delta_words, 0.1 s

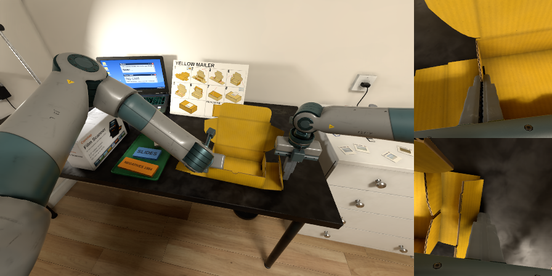R 295 533 416, 3 100 0, 97 -3 -25, 0. L 16 541 500, 16 75 64, 97 0 -25, 2. Base. Head 12 40. Camera 560, 0 64 77, 100 0 0

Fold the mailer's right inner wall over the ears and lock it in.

R left 22 up 21 away 7 tipleft 2 open 3 L right 1 down 20 away 1 tipnear 1 close 2 B500500500 E500500
